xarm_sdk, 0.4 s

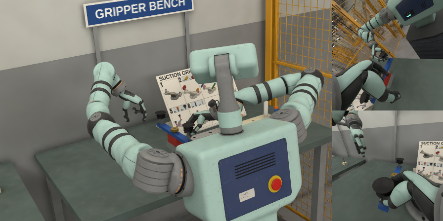R 460 -105 171, -1 71 -70, 100 0 -1, 13, tips 12 25 104, 18 51 104, 3 49 105. L 570 58 234, 0 0 -100, 51 86 0, 31, tips 13 -9 104, 13 -70 105, 6 -37 62. Base. Camera -849 682 845, 83 -44 -36, -49 -87 -7
right.set_servo_cartesian([460.3, -105.4, 171.2, -179.3, -45.2, 89.4])
right.set_gripper_position(136)
right.move_thumb(11.8, 24.8, 103.6)
right.move_index(17.9, 51.3, 104.4)
right.move_middle(3.2, 49.2, 105.2)
left.set_servo_cartesian([570.1, 57.6, 234.1, -180.0, -0.2, 149.3])
left.set_gripper_position(330)
left.move_thumb(13.0, -9.3, 104.1)
left.move_index(12.7, -69.6, 105.3)
left.move_middle(5.7, -36.7, 61.7)
base.move(0.0, 0.0, 0.0)

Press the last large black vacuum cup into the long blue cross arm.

right.set_servo_cartesian([460.0, -106.0, 164.8, -179.2, -45.1, 89.4])
right.set_gripper_position(0)
right.move_thumb(13.3, 43.6, 97.6)
right.move_index(17.0, 41.1, 100.6)
right.move_middle(3.5, 41.6, 101.8)
left.set_servo_cartesian([570.3, 57.6, 234.0, -179.9, -0.2, 149.3])
left.move_thumb(13.5, -9.1, 104.1)
left.move_index(12.8, -70.0, 105.5)
left.move_middle(5.7, -36.7, 61.8)
